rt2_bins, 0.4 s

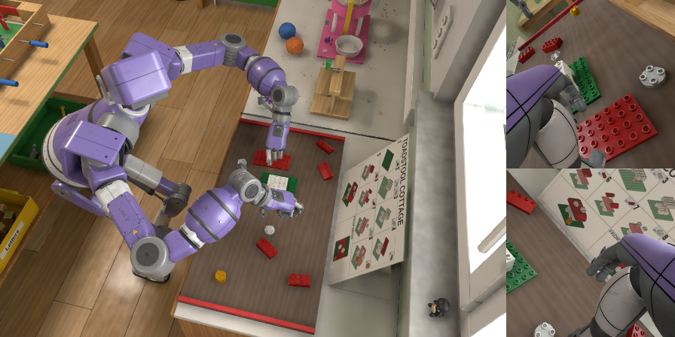R 586 -136 131, 0 1 -100, 93 36 0, 75, tips 15 1 124, 24 92 125, 7 92 125, -10 40 66. L 508 140 33, 0 -3 -100, -4 100 -3, 34, tips 16 -13 110, 16 -81 111, 6 -43 74, -10 -40 66. Base. Camera 664 -801 1290, -13 56 -81, 97 24 0

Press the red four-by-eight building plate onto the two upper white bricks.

0 138 84 128 128 127 153 53 128 128 128 128 129 128 128 128 128 128 128 128 128 128 128 128 128 128 165 128 128 128 128 128 128 128 128 128 128 128 128 128 128 128
